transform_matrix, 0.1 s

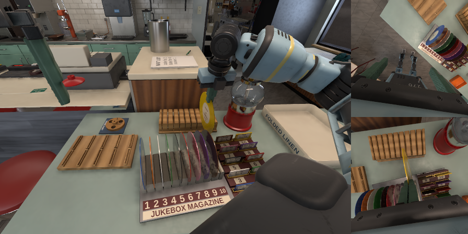R 485 -409 265, 19 -9 -98, -39 -92 1, 1. L 362 48 465, 0 0 -100, 0 -100 0, 110. Base. Head -32 38. Camera 148 -46 556, 67 -42 -62, -53 -85 0
right matrix: 0.903 -0.387 0.187 0.485 -0.377 -0.922 -0.088 -0.409 0.207 0.009 -0.978 0.265; gripper: 0.001
left matrix: 1.000 0.000 0.002 0.362 0.000 -1.000 0.000 0.048 0.002 0.000 -1.000 0.465; gripper: 0.110
base: 0.000 0.000 0.000
head: -0.560 0.667

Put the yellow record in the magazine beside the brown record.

right matrix: 0.908 -0.377 0.183 0.441 -0.368 -0.926 -0.081 -0.392 0.200 0.006 -0.980 0.265; gripper: 0.000
left matrix: 1.000 0.000 0.003 0.362 0.000 -1.000 0.000 0.048 0.003 0.000 -1.000 0.466
